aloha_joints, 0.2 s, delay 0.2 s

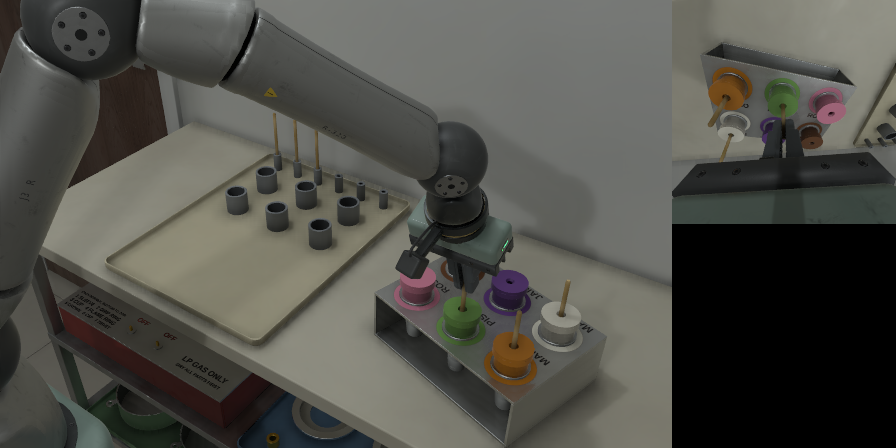R joints 39 25 -5 99 24 43 -59, 496 -350 164, 34 0 -94, -1 100 0, 4. Torso joints 506. Base. Camera -154 -628 735, 66 49 -57, 58 -81 -2
[0.673, 0.442, -0.095, 1.725, 0.412, 0.758, -1.029, 0.04, 0.506, 0.000, 0.000, 0.000]

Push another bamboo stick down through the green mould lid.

[0.676, 0.452, -0.090, 1.734, 0.419, 0.737, -1.039, 0.00, 0.506, 0.000, 0.000, 0.000]
